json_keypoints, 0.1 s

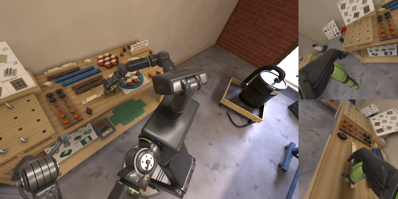R 515 -124 63, 0 -1 -100, 56 83 -1, 29, tips 14 17 124, 15 77 125, 6 44 74, -10 40 66, -22 39 60. L 332 428 284, 1 1 -100, -97 -26 -1, 96, tips 15 12 123, 21 -106 124, 4 -106 125, -13 -107 122, -28 -104 102. Base. Camera 11 356 889, 22 -58 -79, -85 -51 14
{"right": {"points": [515.2, -122.7, 182.8, 501.2, -143.8, 63.0, 528.6, -103.6, 62.6], "thumb": [14.5, 16.8, 123.9], "index": [14.7, 77.4, 125.2], "middle": [6.3, 43.6, 74.1], "ring": [-10.2, 40.1, 65.7], "little": [-21.7, 38.6, 59.7]}, "left": {"points": [331.7, 427.7, 403.6, 276.3, 413.5, 283.2, 388.5, 443.1, 284.0], "thumb": [15.1, 12.0, 123.1], "index": [21.1, -105.6, 124.2], "middle": [4.0, -106.2, 125.3], "ring": [-12.6, -106.9, 121.5], "little": [-28.1, -104.4, 102.2]}, "base": [0.0, 0.0, 0.000]}

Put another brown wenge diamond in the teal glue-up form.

{"right": {"points": [525.4, -72.9, 183.5, 510.0, -92.9, 63.7, 540.4, -54.6, 63.3], "thumb": [14.5, 16.9, 123.9], "middle": [6.3, 43.6, 74.2], "ring": [-10.2, 40.1, 65.6], "little": [-21.4, 38.6, 59.7]}, "left": {"points": [331.5, 428.0, 403.4, 276.2, 413.9, 283.0, 388.4, 443.5, 283.9]}}
